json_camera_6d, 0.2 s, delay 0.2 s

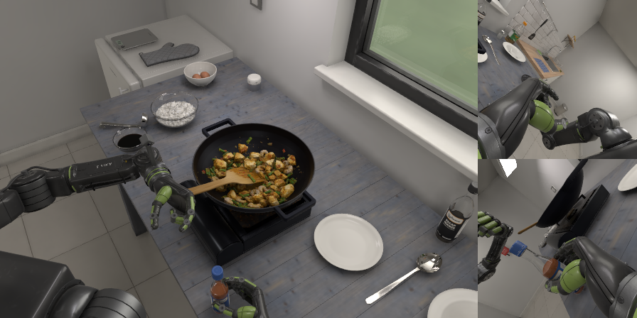R -37 329 955, -92 -25 28, 38 -64 66, 47, tips 15 10 125, 21 71 125, 4 72 125, -13 72 122, -27 86 110. L -149 142 821, -13 69 -71, -99 -8 9, 28, tips 15 -17 125, 15 -77 125, 6 -44 74, -10 -40 66, -22 -39 60. Camera 984, -1 -72 -69
{"right": {"position": [-0.037, 0.329, 0.955], "rotation": [-0.013, -0.723, -0.691, 0.382, -0.642, 0.665], "gripper": 0.047, "thumb": [0.015, 0.010, 0.125], "index": [0.021, 0.071, 0.125], "middle": [0.004, 0.072, 0.125], "ring": [-0.013, 0.072, 0.122], "little": [-0.027, 0.086, 0.110]}, "left": {"position": [-0.149, 0.142, 0.821], "rotation": [-0.004, -0.719, -0.695, -0.992, -0.085, 0.094], "gripper": 0.028, "thumb": [0.015, -0.017, 0.125], "index": [0.015, -0.077, 0.125], "middle": [0.006, -0.044, 0.074], "ring": [-0.010, -0.040, 0.066], "little": [-0.022, -0.039, 0.060]}}

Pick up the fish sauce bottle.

{"right": {"position": [-0.037, 0.329, 0.955], "rotation": [-0.013, -0.723, -0.691, 0.382, -0.642, 0.665], "gripper": 0.040, "thumb": [0.015, 0.010, 0.125], "index": [0.021, 0.063, 0.125], "middle": [0.004, 0.066, 0.125], "ring": [-0.013, 0.063, 0.122], "little": [-0.027, 0.091, 0.109]}, "left": {"position": [-0.149, 0.142, 0.821], "rotation": [-0.003, -0.719, -0.695, -0.992, -0.085, 0.093], "gripper": 0.027, "thumb": [0.015, -0.018, 0.124], "index": [0.014, -0.076, 0.126], "middle": [0.006, -0.044, 0.074], "ring": [-0.010, -0.040, 0.066], "little": [-0.020, -0.039, 0.060]}}
